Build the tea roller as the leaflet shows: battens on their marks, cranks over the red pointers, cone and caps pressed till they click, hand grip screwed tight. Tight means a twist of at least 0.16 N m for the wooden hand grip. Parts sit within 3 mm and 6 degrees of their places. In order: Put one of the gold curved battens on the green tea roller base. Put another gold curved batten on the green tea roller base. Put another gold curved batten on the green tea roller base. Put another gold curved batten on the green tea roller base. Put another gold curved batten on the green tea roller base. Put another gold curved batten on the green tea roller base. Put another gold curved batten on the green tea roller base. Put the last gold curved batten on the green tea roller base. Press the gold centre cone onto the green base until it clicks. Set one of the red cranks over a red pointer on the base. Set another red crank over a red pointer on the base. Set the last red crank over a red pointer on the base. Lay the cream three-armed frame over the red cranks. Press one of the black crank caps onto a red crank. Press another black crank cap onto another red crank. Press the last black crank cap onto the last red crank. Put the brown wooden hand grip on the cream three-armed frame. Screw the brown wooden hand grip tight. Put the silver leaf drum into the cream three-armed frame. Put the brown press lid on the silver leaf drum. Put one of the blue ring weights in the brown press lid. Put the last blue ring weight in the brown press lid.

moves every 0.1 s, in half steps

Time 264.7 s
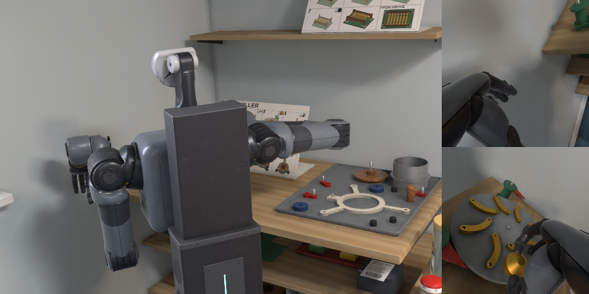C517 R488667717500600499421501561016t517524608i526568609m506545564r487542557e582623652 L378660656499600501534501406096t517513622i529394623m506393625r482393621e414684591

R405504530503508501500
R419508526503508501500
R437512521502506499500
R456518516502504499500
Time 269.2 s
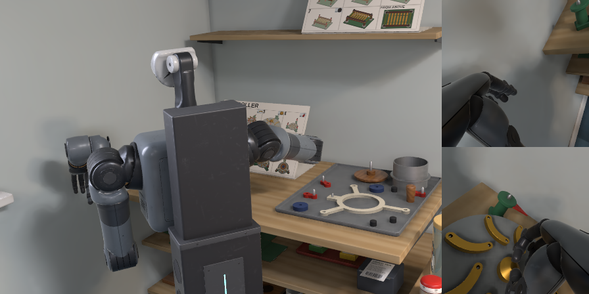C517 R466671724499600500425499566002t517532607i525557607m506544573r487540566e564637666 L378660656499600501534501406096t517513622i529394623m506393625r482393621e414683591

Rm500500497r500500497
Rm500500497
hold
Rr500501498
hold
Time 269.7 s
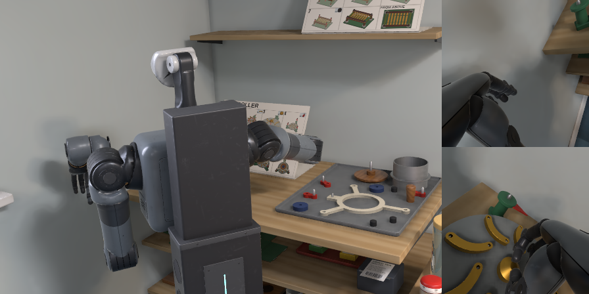C517 R466671724499600500425499566002t517532607i525557607m506544569r487541562e564637666 L378660656499600501534501406096t517513622i529394623m506393625r482393621e414684591

R501506497
R503494496
R504480498
R506468499t500503499i500498500
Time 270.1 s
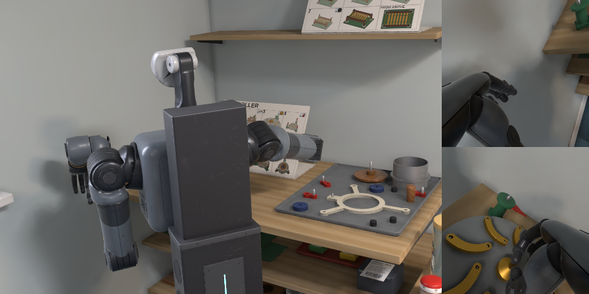C517 R467669724500600499425500566000t518535606i525554607m506544569r487541561e565636667 L378660656500600501534501406096t517513622i529394623m506393625r482393621e414684591

R528466497502496499500t500503499i500497499m500500499
R555470494500492500500t499500501i500502501m500500506r500499506
R581476492498488501500t499500501i500501501m500500506r500499505
R596482489500484500500t499500502i500503502m500500505r500500505
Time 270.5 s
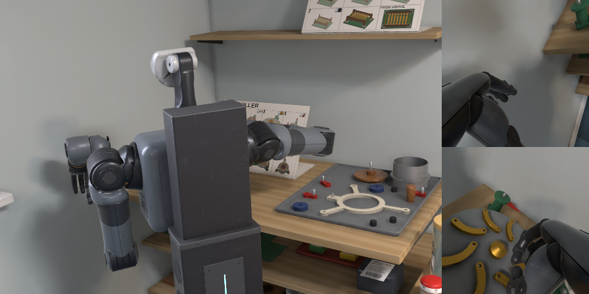C517 R481663723500600500420500561000t517536607i525554608m506544574r487540566e573629661 L378660656500600501534501406096t517513622i529394623m506393625r482393621e414684591

R600486489500482500500
R602490488498480501500
R603496490498480501500
R603498490500478500500
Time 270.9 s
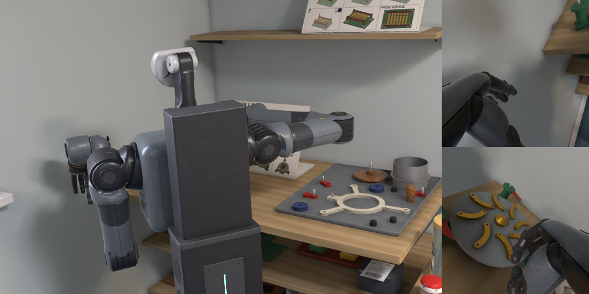C517 R503661720499600500412499548000t517537608i525555609m506544575r487541567e586614646 L378660656500600501534501406096t517513622i529394623m506393625r482393621e414684591

R603498490500478500500
R603498490499478498500
R605500491497478499500
R605502491497478499500
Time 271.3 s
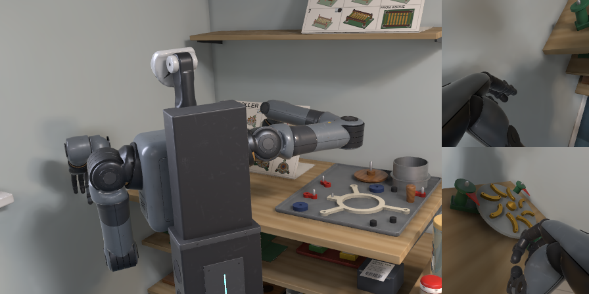C517 R526661718499600501405499533000t517537608i525555609m506544575r487541567e591616635 L378660656500600501534501406096t517513622i529394623m506393625r482393621e414683591

R605506491499478498500
R605506491499478498500
R605508491499478498500
R605510491499478498500e502508490
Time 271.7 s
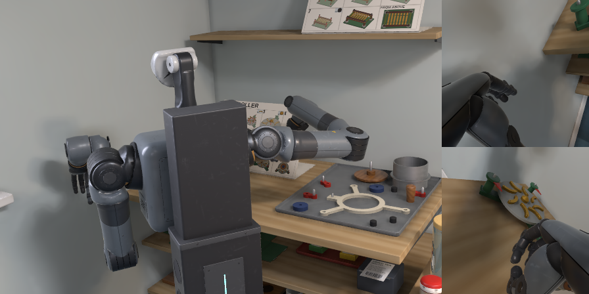C517 R548662716499600501401499516000t517537608i525555609m506544575r487541567e592623629 L378660656500600501534501406096t517513622i529394623m506393625r482393621e414683591

R605512491497480499500e501500497
R607514490497480499500e499502503
R605516491499478498500e497502508
R601520491499480498500e497498515
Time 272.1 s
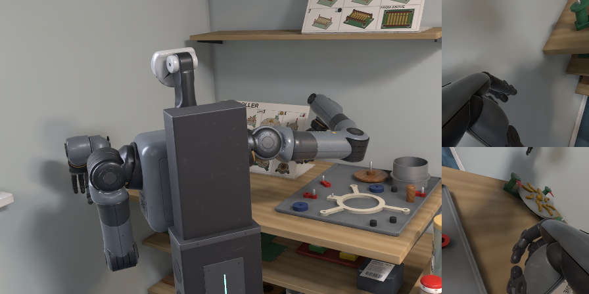C517 R571665713499600501400499501000t517537608i525555609m506544575r487541567e592624629 L378660656500600501534501406096t517513622i529394623m506393625r482393621e414684591

R590524492499482498500e496496513
R577526492499486498500
R553528493499492498500
R529526496499496498500
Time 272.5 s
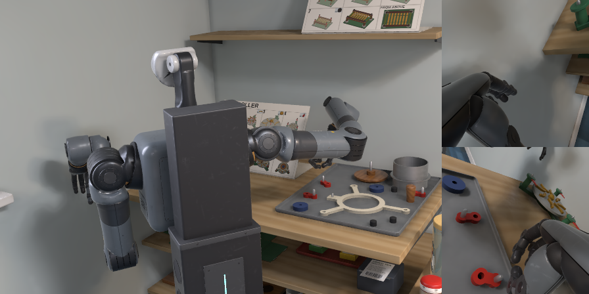C517 R585671712499600500400499492000t517537608i525555609m506544575r487541567e591624632 L378660656499600501534501406096t517513622i529394623m506393625r482393621e414683591

R513516498499498498500
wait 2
R500500500
hold
Rt500496504i500506506
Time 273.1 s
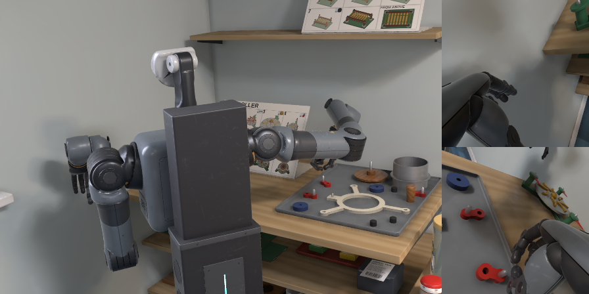C517 R586672712500600500400500491000t517537608i525555609m506544575r487541567e590625633 L378660656499600501534501406096t517513622i529394623m506393625r482393621e414683591

Rt500486512i502521515
Rt499468516i503538516
Rt500458510i503539508
hold
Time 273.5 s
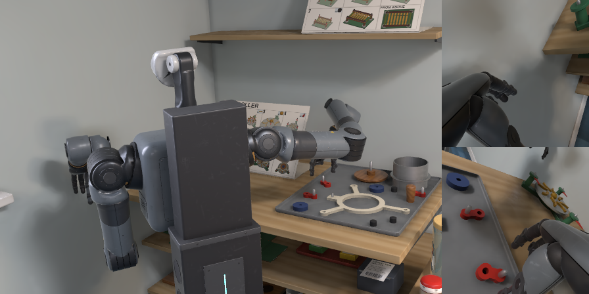C517 R586672712500600500400500491053t516501624i528596626m506544575r487541567e590625633 L378660656499600501534501406096t517513622i529394623m506393625r482393621e414683591

Rt501480498
Ri501506499
Rt500496499
hold
Rt500502501i499494501
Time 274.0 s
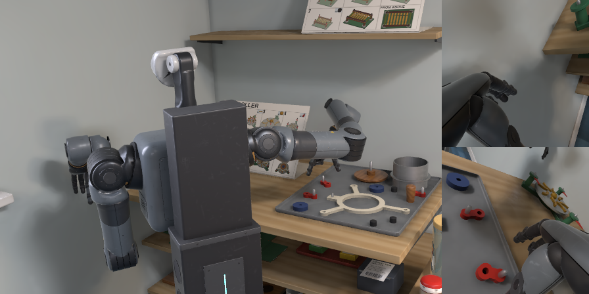C517 R586672712500600500400500491071t517487622i529605624m506544575r487541567e590625633 L378660656499600501534501406096t517513622i529394623m506393625r482393621e414683591

R502506504t500508502i499487501
R502510508t500512502i499485501
Rt500510501i499488500
R499502503t500511500i499489500
